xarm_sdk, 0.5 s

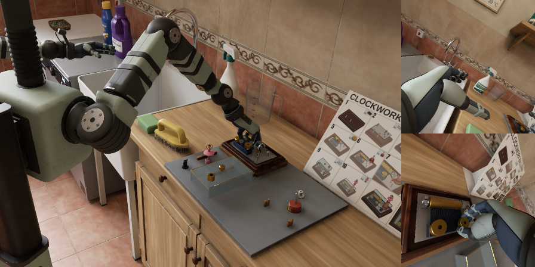R 526 -407 73, 0 0 -100, 26 -97 0, 18, tips 13 24 104, 21 54 106, 6 55 105, -8 36 47. L 534 202 270, 19 -97 -15, -98 -19 0, 81, tips 13 10 103, 18 -89 104, 3 -89 105, -11 -90 102. Base. Camera -514 -808 761, 75 42 -51, 51 -86 3
right.set_servo_cartesian([525.6, -407.3, 72.6, 179.9, 0.0, 15.0])
right.set_gripper_position(190)
right.move_thumb(13.1, 23.8, 104.1)
right.move_index(20.6, 54.0, 106.0)
right.move_middle(5.5, 54.9, 105.1)
right.move_ring(-8.3, 36.1, 47.0)
left.set_servo_cartesian([534.3, 202.3, 270.4, 178.1, -81.5, -77.1])
left.set_gripper_position(850)
left.move_thumb(12.6, 10.3, 103.3)
left.move_index(17.8, -89.0, 104.3)
left.move_middle(3.3, -89.5, 105.3)
left.move_ring(-10.6, -90.1, 102.1)
base.move(0.0, 0.0, 0.0)

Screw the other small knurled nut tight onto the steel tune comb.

right.set_servo_cartesian([527.6, -405.6, 71.7, 180.0, 0.2, -38.9])
right.set_gripper_position(33)
right.move_thumb(14.8, 36.7, 100.5)
right.move_index(18.7, 45.0, 103.4)
right.move_middle(4.5, 49.1, 102.6)
right.move_ring(-8.3, 35.9, 47.1)
left.set_servo_cartesian([534.2, 201.9, 270.6, 177.8, -81.4, -76.8])
base.move(0.1, 0.0, 0.0)
